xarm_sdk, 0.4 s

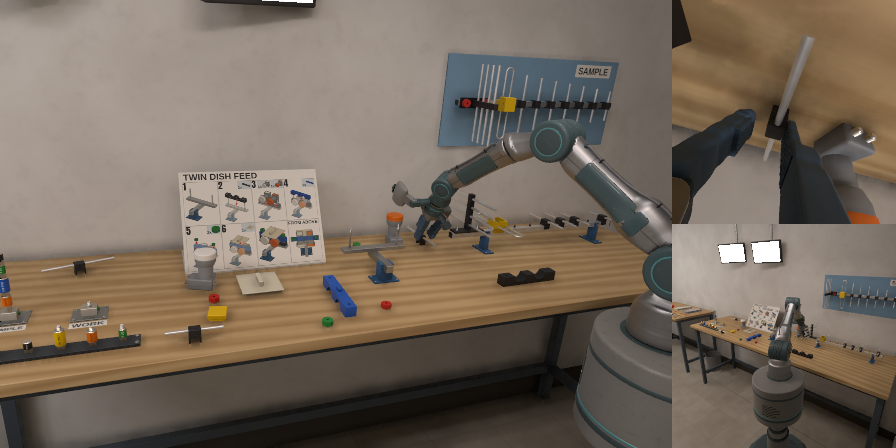R 810 -59 34, 47 -18 -86, 36 93 0, 36. Base. Camera -206 1275 631, 69 -64 -33, -66 -75 5
arm.set_servo_cartesian([810.2, -58.7, 33.8, 179.9, 30.4, 159.0])
arm.set_gripper_position(343)
base.move(0.0, 0.0, 0.0)

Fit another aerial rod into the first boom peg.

arm.set_servo_cartesian([810.6, -58.4, 34.1, 179.9, 30.3, 159.0])
arm.set_gripper_position(139)
base.move(-0.1, -0.1, 0.0)
